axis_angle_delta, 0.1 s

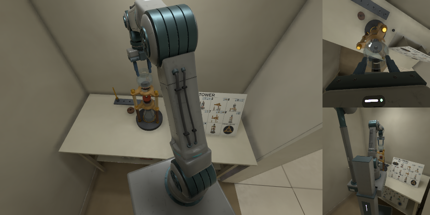R 557 22 436, -17 -2 -99, 11 -99 0, 55. Base. Head -19 52. Camera -5 125 861, 58 -21 -79, -33 -94 0

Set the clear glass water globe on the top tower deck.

position: 0.0 0.0 -0.1; rotation: -0.08 -0.94 0.34 0.1; gripper: 4.5
base: 0.0 0.0 0.0
